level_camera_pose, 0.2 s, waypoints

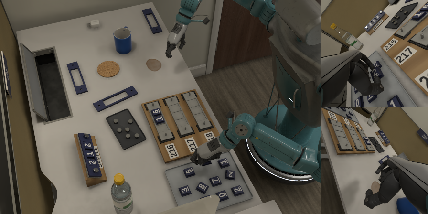R 66 1135 1181, 0 100 0, -65 0 -76, 35, tips 15 12 111, 15 82 112, 6 44 74. L 162 1179 676, 0 100 1, 95 0 32, 14, tips 17 -26 107, 17 -66 108, 6 -44 65. Base. Camera 1228, 0 79 62, 100 0 0
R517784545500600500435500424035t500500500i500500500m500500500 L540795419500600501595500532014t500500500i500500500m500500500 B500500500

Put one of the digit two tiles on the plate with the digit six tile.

L533788427500600501595500532000t500494498i501507497m500500499
